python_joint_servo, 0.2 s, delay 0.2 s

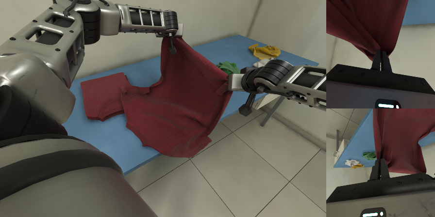R joints 95 -4 -111 64 -112 34 -130, 601 158 1039, 58 46 -67, -62 78 0, 4. L joints 101 51 -117 62 -137 46 -101, 675 533 1114, 69 54 -48, -62 78 0, 5. Torso joints 489. Base. Head 42 45. Camera 100 55 1364, 52 47 -71, 67 -74 0
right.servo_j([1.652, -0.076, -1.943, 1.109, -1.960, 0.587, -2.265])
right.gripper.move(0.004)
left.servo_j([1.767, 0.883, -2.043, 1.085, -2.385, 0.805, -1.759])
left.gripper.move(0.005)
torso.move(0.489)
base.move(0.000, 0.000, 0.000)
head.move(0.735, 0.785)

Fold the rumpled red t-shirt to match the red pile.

right.servo_j([1.653, -0.076, -1.943, 1.109, -1.961, 0.587, -2.264])
right.gripper.move(0.000)
left.servo_j([1.768, 0.884, -2.044, 1.088, -2.386, 0.808, -1.758])
left.gripper.move(0.003)
head.move(0.733, 0.786)
